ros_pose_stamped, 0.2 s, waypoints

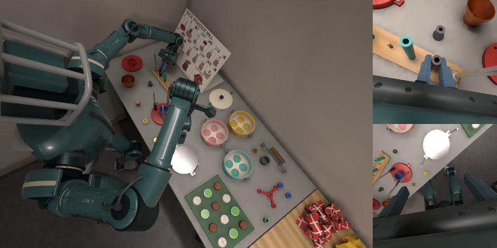R 416 -17 396, 0 0 -100, 0 -100 0, 110. L 330 514 56, -47 -52 -71, -74 67 0, 15. Base. Camera 368 -306 1020, 10 43 -90, 100 -4 9
right_pose: {position: {x: 0.4161, y: -0.0169, z: 0.3958}, orientation: {x: -1.000, y: 0.001, z: 0.000, w: 0.001}}
right_gripper: {position: 0.1100}
left_pose: {position: {x: 0.3303, y: 0.5144, z: 0.0564}, orientation: {x: 0.377, y: -0.845, z: 0.154, w: 0.347}}
left_gripper: {position: 0.0153}
base: {forward: 0.0000, left: 0.0000, turn_left: 0.000}

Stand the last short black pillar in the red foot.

left_pose: {position: {x: 0.3302, y: 0.5143, z: 0.0563}, orientation: {x: 0.377, y: -0.845, z: 0.153, w: 0.347}}
left_gripper: {position: 0.0000}
